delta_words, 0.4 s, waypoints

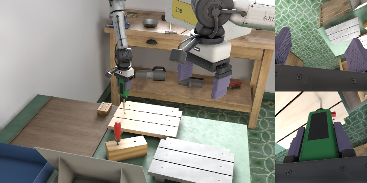R -57 864 1573, 0 100 1, -78 -1 62, 42. L 149 355 667, 0 100 0, -60 0 80, 94. Base. Camera 1088, 1 50 87, 100 -2 0

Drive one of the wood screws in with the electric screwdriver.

R right 1 up 2 near 1 tipnear 1 close 10 L right 0 B500500500
